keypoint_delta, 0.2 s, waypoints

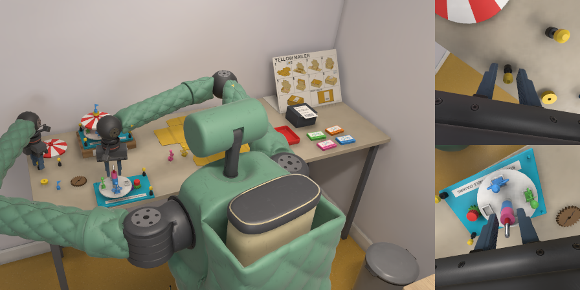R -337 1048 1261, 0 100 0, -98 0 -21, 31. L -685 1130 1388, 0 100 0, 81 0 -58, 32. Camera 1155, 4 58 82, 100 -6 0

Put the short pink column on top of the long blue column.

R500501500505499501495499498 L500504498474499520526499483
